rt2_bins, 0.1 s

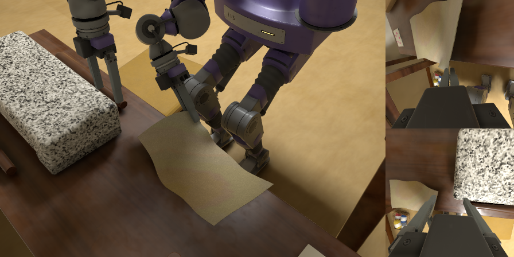R 523 4 165, 3 10 -99, -3 -99 -11, 70. L 362 113 45, 0 62 -79, 0 -79 -62, 2. Camera 823 565 657, -50 -49 -71, -70 71 0

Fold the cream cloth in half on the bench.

0 124 134 125 139 125 125 38 128 134 137 119 128 128 253
